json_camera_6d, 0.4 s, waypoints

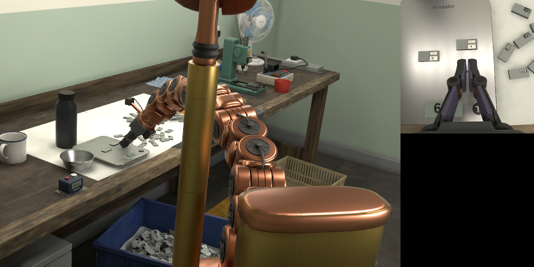R -258 31 1898, -62 55 56, 52 -25 82, 2. Camera 1488, 9 -94 -34
{"arm": {"position": [-0.258, 0.031, 1.898], "rotation": [-0.591, -0.795, 0.136, 0.520, -0.247, 0.818], "gripper": 0.002}}

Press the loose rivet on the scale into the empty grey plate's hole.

{"arm": {"position": [-0.259, 0.027, 1.899], "rotation": [-0.496, -0.867, 0.052, 0.519, -0.248, 0.818], "gripper": 0.000}}
